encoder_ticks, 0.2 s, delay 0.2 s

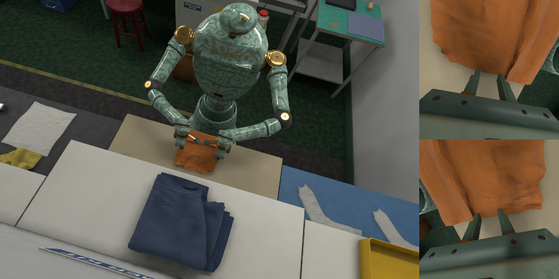R joints 72 21 -67 85 105 -122 8, 534 -104 38, 0 1 -100, 100 0 0, 36. L joints 88 24 -92 86 110 -99 2, 531 105 37, -1 0 -100, -100 0 1, 37. Torso joints 272. Base. Camera 1065 72 1198, -46 -3 -89, -26 96 10
2866,2292,1287,3020,3238,665,2142,36,3054,2326,1002,3023,3305,921,2075,37,272,0,0,2048

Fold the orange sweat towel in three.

2907,2249,1306,2906,3242,658,2072,43,3075,2254,1020,2886,3340,892,2018,40,272,0,0,2048
